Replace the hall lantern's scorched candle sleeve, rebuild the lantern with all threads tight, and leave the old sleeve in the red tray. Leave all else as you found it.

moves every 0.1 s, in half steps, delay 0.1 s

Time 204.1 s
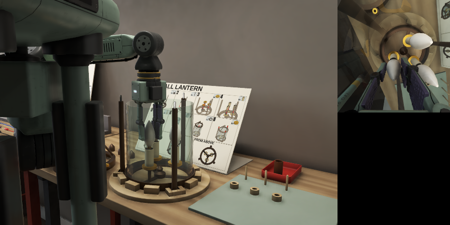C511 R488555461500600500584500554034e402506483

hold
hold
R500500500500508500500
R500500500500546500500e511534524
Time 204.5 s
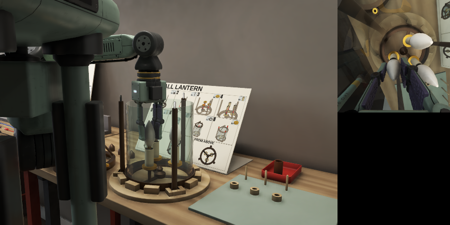C511 R488555461500600500584500554033e402506483

R500500500500590500500
R501500502500612500500
R501500502500614500500e518546526
R501500502500614500500e510522512
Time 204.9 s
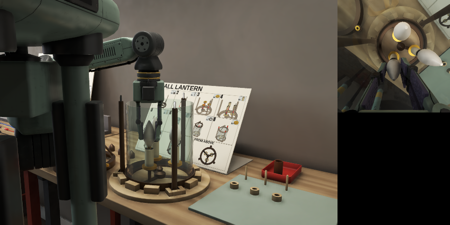C511 R488556461500600500600500494033e405516489

R500500500500616500500e500500500
R500500500500618500500e500500500
R500500500500616500500e502504501
R500500500500618500500e502500499
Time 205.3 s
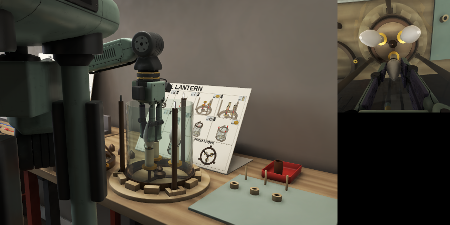C511 R488556461500600500563500422033e406518491

R502500499500616500500e499492496
R502500499501616502500e499492498
R502500499501618502500e503502503
R500500500500616500500e503506503
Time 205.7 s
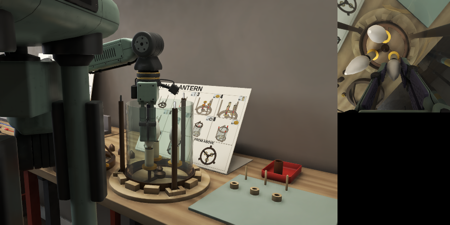C511 R488556461500600500485500401033e406518491

R500500500500618500500e500502500
R502500499500616500500e497492497
R502500499500616500500e497494497
R500500500500618500500e501502502
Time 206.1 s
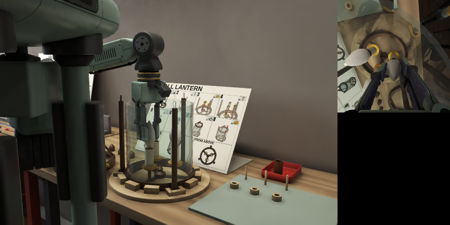C511 R488556461500600500416500446033e406518491

R500500500500616500500e504510505
R500500500500618500500e502502501
R500500500500616500500e496492495
R499500498500616500500e499494496
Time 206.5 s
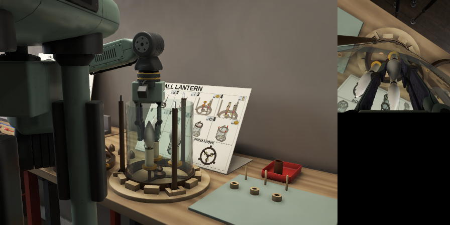C511 R489556461500600500403500525033e407519491

R500500500500620500500e502504501
R500500500500616500500e503506503
R500500500500610500500e500498500
R500500500500568500500e497492497
